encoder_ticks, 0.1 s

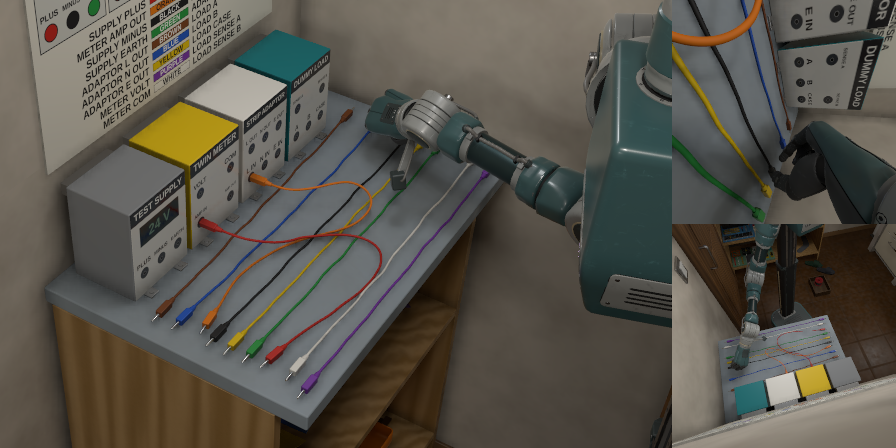R joints -8 21 33 87 -15 -44 -13, 363 -631 30, -21 -68 -70, 95 -32 2, 7, tips 15 31 124, 15 62 125, 7 44 75, -10 40 67, -21 40 59. Torso joints 861. Base. Camera 216 921 1104, 12 -76 -63, -98 -20 6
1958,2285,2421,3035,1878,1543,1897,7,15,31,124,15,62,125,7,44,75,-10,40,67,-21,40,59,861,0,0,2048

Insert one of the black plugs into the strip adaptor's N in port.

1966,2282,2421,3005,1864,1567,1907,7,14,31,125,15,62,126,6,44,74,-10,40,66,-21,39,59,861,0,0,2048
